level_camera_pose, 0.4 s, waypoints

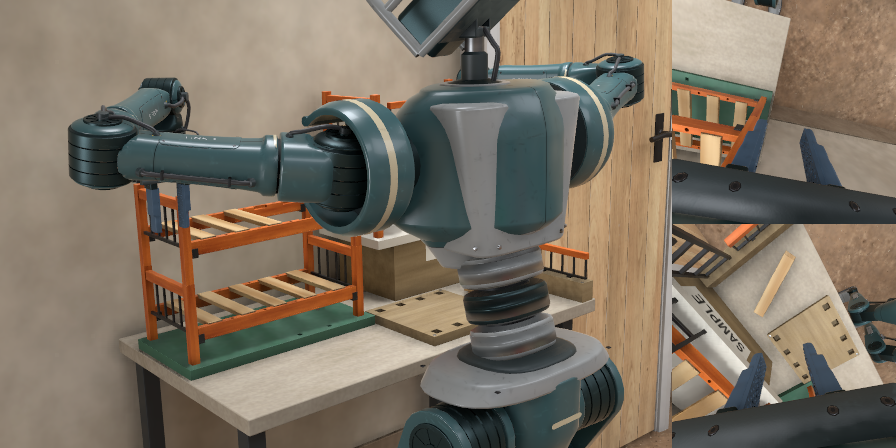R 284 347 1849, 0 100 -1, 29 -1 -96, 44. L -288 326 1431, -1 100 0, -79 -1 -61, 40. Base. Camera 1406, -1 23 97, 100 4 0
R571587712500600499529499404044 L428581608499600500421499439040 B500500500

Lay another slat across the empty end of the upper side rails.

R579617719500600500486500401044
